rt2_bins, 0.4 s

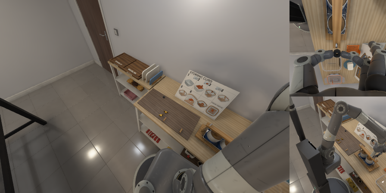R 441 -288 224, 4 -1 -100, 98 -21 4, 19, tips 0 -24 157, 30 100 173, 0 18 160, -30 100 174. Base. Camera 3 197 836, 51 34 -79, 55 -83 0

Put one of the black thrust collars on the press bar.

0 128 127 126 128 128 128 249 128 128 128 128 128 128 128 128 128 128 128 128 128 128 128
